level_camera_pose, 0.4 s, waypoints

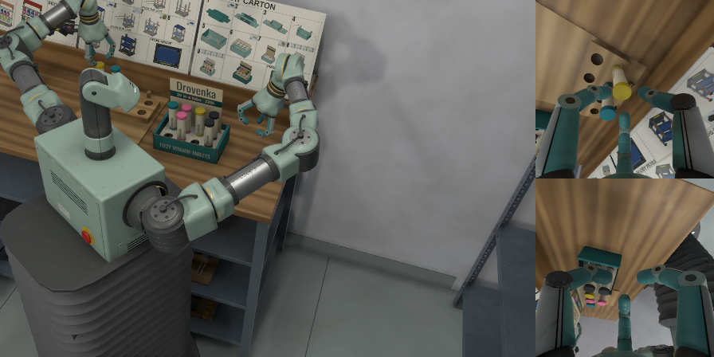R 68 1042 1356, -33 94 9, -48 -9 -87, 37, tips 0 -27 132, 23 13 133, -23 13 133. L -464 1055 1685, 4 99 16, -72 -8 69, 44, tips 0 30 146, 26 -15 146, -26 -15 146. Base. Camera 1232, 7 68 73, 99 -11 0
R517760589467594509452491413037t500500500i500500500m500500500 L384764671504599516428492569044t500500500i500500500m500500500 B500500500

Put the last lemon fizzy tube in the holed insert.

R517760589467594509452491413038t500500501m499500501 L384771671504599516428492569034t500494500i495503500m505504500
